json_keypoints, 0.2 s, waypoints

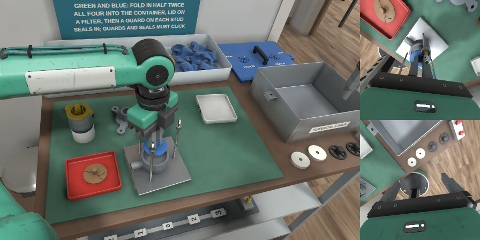R 571 -220 259, 0 0 -100, 0 -100 0, 110. L 461 243 108, -5 -9 -99, 87 -50 0, 11. Base. Camera 77 190 591, 70 1 -72, 13 -98 12
{"right": {"points": [570.9, -220.3, 379.4, 570.7, -155.4, 259.3, 570.6, -285.4, 259.4]}, "left": {"points": [467.2, 253.8, 227.6, 474.7, 235.6, 108.3, 448.1, 250.9, 108.2]}, "base": [0.0, 0.0, 0.000]}

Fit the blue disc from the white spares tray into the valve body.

{"right": {"points": [570.8, -220.3, 379.4, 570.7, -155.4, 259.3, 570.6, -285.4, 259.4]}, "left": {"points": [466.5, 254.3, 206.9, 469.7, 238.8, 87.5, 452.4, 248.7, 87.4]}, "base": [0.0, 0.2, 0.000]}
